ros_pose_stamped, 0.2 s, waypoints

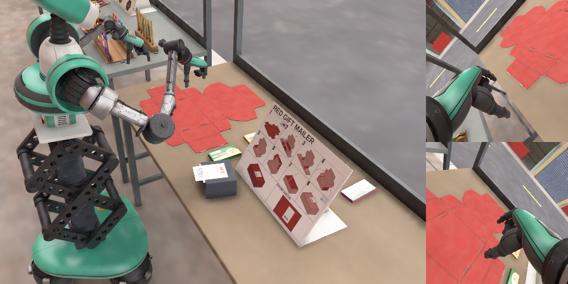R 533 -67 204, 4 2 -100, 96 26 5, 53, tips 15 0 126, 16 93 127, 6 43 74, -10 41 65, -21 39 59. L 422 339 137, 3 -2 -100, -96 26 -4, 58, tips 15 4 125, 15 -94 126, 6 -44 74, -10 -40 66, -21 -39 59. Base. Camera -134 -1527 1111, 36 71 -61, 89 -46 0
right_pose: {position: {x: 0.5329, y: -0.0666, z: 0.2039}, orientation: {x: 0.606, y: 0.795, z: 0.020, w: 0.012}}
right_gripper: {position: 0.0534}
right_thumb: {thumb_x: 0.0153, thumb_y: -0.0004, thumb_z: 0.1256}
right_index: {index_x: 0.0155, index_y: 0.0927, index_z: 0.1267}
right_middle: {middle_x: 0.0061, middle_y: 0.0433, middle_z: 0.0736}
right_ring: {ring_x: -0.0099, ring_y: 0.0405, ring_z: 0.0653}
right_little: {little_x: -0.0212, little_y: 0.0388, little_z: 0.0587}
left_pose: {position: {x: 0.4224, y: 0.3392, z: 0.1367}, orientation: {x: -0.606, y: 0.795, z: -0.018, w: 0.007}}
left_gripper: {position: 0.0579}
left_thumb: {thumb_x: 0.0154, thumb_y: 0.0038, thumb_z: 0.1251}
left_index: {index_x: 0.0151, index_y: -0.0942, index_z: 0.1259}
left_middle: {middle_x: 0.0060, middle_y: -0.0439, middle_z: 0.0741}
left_ring: {ring_x: -0.0100, ring_y: -0.0402, ring_z: 0.0656}
left_little: {little_x: -0.0214, little_y: -0.0388, little_z: 0.0595}
base: {forward: 0.0000, left: 0.0000, turn_left: 0.000}

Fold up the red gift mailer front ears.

right_pose: {position: {x: 0.5088, y: -0.0891, z: 0.1763}, orientation: {x: 0.557, y: 0.830, z: 0.028, w: 0.013}}
right_gripper: {position: 0.0561}
right_thumb: {thumb_x: 0.0153, thumb_y: -0.0007, thumb_z: 0.1240}
right_index: {index_x: 0.0155, index_y: 0.0934, index_z: 0.1252}
right_middle: {middle_x: 0.0061, middle_y: 0.0433, middle_z: 0.0746}
right_ring: {ring_x: -0.0105, ring_y: 0.0406, ring_z: 0.0662}
right_little: {little_x: -0.0210, little_y: 0.0388, little_z: 0.0588}
left_pose: {position: {x: 0.4191, y: 0.3076, z: 0.1225}, orientation: {x: -0.556, y: 0.830, z: -0.029, w: 0.010}}
left_gripper: {position: 0.0551}
left_thumb: {thumb_x: 0.0154, thumb_y: -0.0003, thumb_z: 0.1246}
left_index: {index_x: 0.0151, index_y: -0.0918, index_z: 0.1254}
left_middle: {middle_x: 0.0063, middle_y: -0.0440, middle_z: 0.0749}
left_ring: {ring_x: -0.0101, ring_y: -0.0403, ring_z: 0.0659}
left_little: {little_x: -0.0211, little_y: -0.0392, little_z: 0.0592}
base: {forward: 0.0001, left: 0.0001, turn_left: 0.000}
